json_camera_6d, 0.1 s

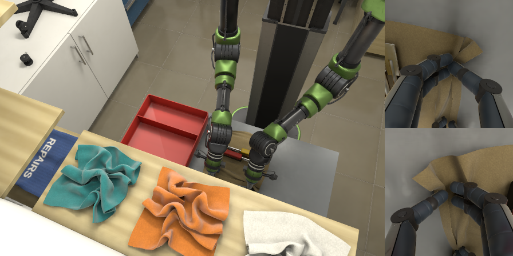R 93 185 1224, 8 47 88, 38 -83 40, 3, tips 0 -10 145, 12 10 146, -12 10 146. L 241 219 1188, 8 46 88, -37 83 -41, 0, tips 0 7 146, 12 -3 148, -12 -5 148. Base. Camera 1183, -8 -48 -88
{"right": {"position": [0.093, 0.185, 1.224], "rotation": [-0.921, -0.300, 0.247, 0.380, -0.832, 0.404], "gripper": 0.003, "thumb": [0.000, -0.010, 0.145], "index": [0.012, 0.010, 0.146], "middle": [-0.012, 0.010, 0.146]}, "left": {"position": [0.241, 0.219, 1.188], "rotation": [0.924, 0.297, -0.241, -0.373, 0.835, -0.405], "gripper": 0.000, "thumb": [0.000, 0.007, 0.146], "index": [0.012, -0.003, 0.148], "middle": [-0.012, -0.005, 0.148]}, "base": [0.000, 0.000, 0.000]}

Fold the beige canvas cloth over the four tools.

{"right": {"position": [0.093, 0.185, 1.225], "rotation": [-0.921, -0.302, 0.247, 0.381, -0.833, 0.402], "gripper": 0.005, "thumb": [0.000, -0.011, 0.145], "index": [0.012, 0.010, 0.146], "middle": [-0.012, 0.010, 0.146]}, "left": {"position": [0.241, 0.211, 1.181], "rotation": [0.924, 0.297, -0.241, -0.374, 0.835, -0.404], "gripper": 0.000, "thumb": [0.000, -0.005, 0.141], "index": [0.012, 0.006, 0.144], "middle": [-0.012, 0.005, 0.144]}, "base": [0.000, 0.000, 0.000]}
